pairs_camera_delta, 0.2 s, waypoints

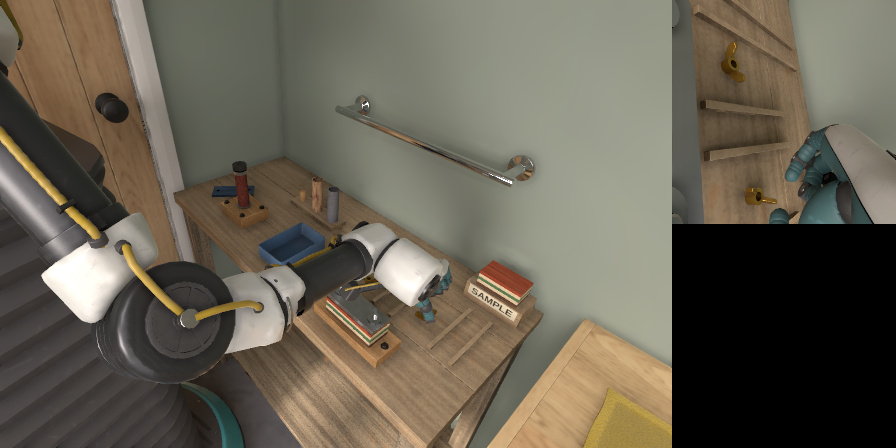R 175 153 714, 40 75 53, 9 -61 79, 15, tips 17 26 107, 17 68 108, 6 44 74, -10 40 66, -21 39 59. Base. Camera 572, 4 -81 -59

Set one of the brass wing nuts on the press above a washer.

position x=+0 y=+7 z=+5 rotation rx=+0.1 ry=+0.0 rz=+0.2 grip=+1 thumb thumb_x=+0 thumb_y=+0 thumb_z=+0 index index_x=-1 index_y=-1 index_z=+0 middle middle_x=+0 middle_y=+0 middle_z=+0 ring ring_x=+0 ring_y=+0 ring_z=-1 little little_x=+0 little_y=+0 little_z=+0 | base forward=+0 left=+0 turn_left=+0.0
